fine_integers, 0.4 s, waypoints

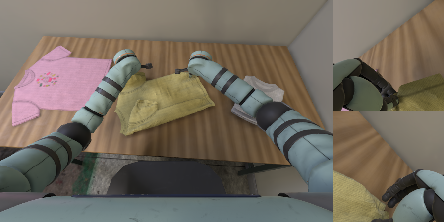R 608 -119 48, 8 -1 -100, 99 -11 8, 29, tips 13 18 104, 17 61 105, 3 60 105. L 587 170 69, 8 4 -100, -90 -43 -9, 0, tips 13 -38 102, 15 -48 105, 3 -45 103. Base. Head 0 58. Camera 98 0 610, 47 0 -88, 0 -100 0
60765,-11857,4798,22927,20593,752,2945,1258,1840,10446,1747,6060,10525,320,6030,10546,58675,17035,6891,-25949,16256,-729,0,1297,-3792,10162,1471,-4822,10464,308,-4484,10346,0,0,0,-3,10106

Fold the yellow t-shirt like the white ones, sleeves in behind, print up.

61168,-11719,5707,22604,21160,743,3678,1255,1403,10445,1747,6494,10526,319,6486,10548,56258,16141,8883,-25452,16538,-945,16,1617,-5701,9149,1663,-3102,9699,371,-3909,10045,0,0,0,-5,10106
